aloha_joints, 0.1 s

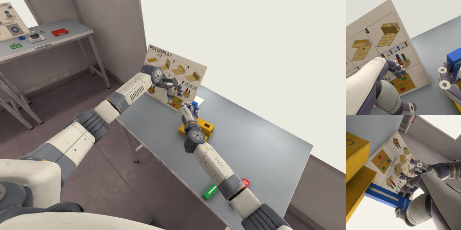R joints 27 -1 -51 73 -55 -30 -6, 666 77 998, 94 -30 -18, 31 95 5, 21, tips 15 29 124, 23 64 125, 6 66 123, -10 43 56, -22 42 51. L joints 52 25 -42 61 56 -58 2, 717 185 992, -6 -17 -98, -95 31 0, 64, tips 15 -7 124, 23 -86 125, 6 -86 125, -10 -40 66, -21 -40 59. Torso joints 849. Camera 125 22 1558, 63 19 -75, 29 -96 0
[0.904, 0.436, -0.730, 1.064, 0.971, -1.008, 0.033, 0.67, 0.015, -0.007, 0.124, 0.023, -0.086, 0.125, 0.006, -0.086, 0.125, -0.010, -0.040, 0.066, -0.021, -0.040, 0.059, 0.473, -0.026, -0.889, 1.269, -0.953, -0.524, -0.098, 0.22, 0.015, 0.029, 0.124, 0.023, 0.064, 0.125, 0.006, 0.066, 0.123, -0.010, 0.043, 0.056, -0.022, 0.042, 0.051, 0.849]

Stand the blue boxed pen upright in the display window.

[0.905, 0.435, -0.730, 1.063, 0.971, -1.009, 0.033, 0.68, 0.015, -0.007, 0.124, 0.023, -0.086, 0.125, 0.006, -0.087, 0.125, -0.010, -0.040, 0.066, -0.021, -0.040, 0.059, 0.473, -0.027, -0.914, 1.204, -1.078, -0.508, 0.058, 0.06, 0.018, 0.047, 0.118, 0.021, 0.049, 0.120, 0.005, 0.063, 0.122, -0.010, 0.043, 0.056, -0.021, 0.042, 0.051, 0.849]
